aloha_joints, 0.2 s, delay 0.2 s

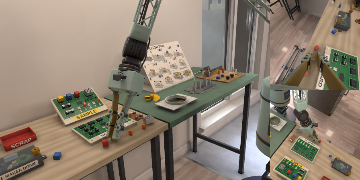R joints 39 42 115 85 24 48, 737 -402 40, 50 11 -86, 22 -98 0, 16. Torso joints 119. Base. Camera 1129 230 446, -60 -74 -31, -75 65 -8
[0.686, 0.740, 2.006, 1.482, 0.419, 0.837, 0.09, 0.119, 0.000, 0.000, 0.000]

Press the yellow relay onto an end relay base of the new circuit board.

[0.690, 0.683, 1.983, 1.317, 0.415, 1.043, 0.00, 0.119, 0.000, 0.000, 0.000]
